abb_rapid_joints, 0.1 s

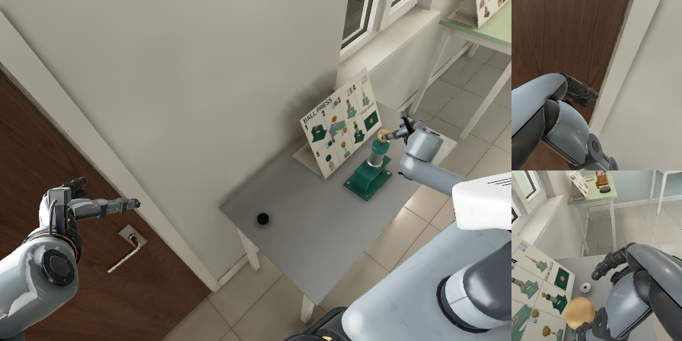R joints -25 48 -1 131 -4 -80 138, 454 -461 320, 68 2 -73, -9 -99 -12, 45, tips 17 4 124, 27 86 125, 6 44 69, -13 40 62. L joints 71 135 -60 115 -50 42 -127, 495 345 681, 41 -62 -66, -81 -59 5, 96, tips 17 13 122, 29 -106 123, 6 -107 125, -18 -107 121. Torso joints 872. Camera 109 230 1102, 52 -24 -82, -55 -83 -10
T_ROB_R: MoveAbsJ [-25.1,47.7,-0.9,131.1,-3.7,-79.7,137.7], vmax, fine, tool0;
T_ROB_R: g_MoveTo 45.1;
T_ROB_R: Set_thumb [16.6,3.7,123.6];
T_ROB_R: Set_index [27.1,86.1,125.2];
T_ROB_R: Set_middle [5.6,44.4,68.6];
T_ROB_R: Set_ring [-13.2,40.4,61.6];
T_ROB_L: MoveAbsJ [70.7,134.9,-60.4,114.5,-49.9,41.9,-127.1], vmax, fine, tool0;
T_ROB_L: g_MoveTo 96.0;
T_ROB_L: Set_thumb [16.9,12.7,121.9];
T_ROB_L: Set_index [29.1,-106.0,123.5];
T_ROB_L: Set_middle [5.6,-107.0,124.6];
T_ROB_L: Set_ring [-18.0,-107.0,121.0];
Set_torso [872.5];

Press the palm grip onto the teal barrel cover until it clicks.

T_ROB_R: MoveAbsJ [-32.3,47.3,6.3,134.8,-0.7,-77.1,134.9], vmax, fine, tool0;
T_ROB_R: g_MoveTo 57.0;
T_ROB_R: Set_thumb [16.6,-4.1,123.5];
T_ROB_R: Set_index [27.6,95.7,125.2];
T_ROB_R: Set_middle [5.6,44.4,73.6];
T_ROB_R: Set_ring [-13.4,40.5,65.4];
T_ROB_L: MoveAbsJ [70.6,134.8,-60.3,114.6,-50.0,41.8,-127.0], vmax, fine, tool0;
T_ROB_L: Set_thumb [16.8,12.6,122.0];
T_ROB_L: Set_index [29.1,-105.9,123.5];
T_ROB_L: Set_middle [5.6,-106.9,124.6];
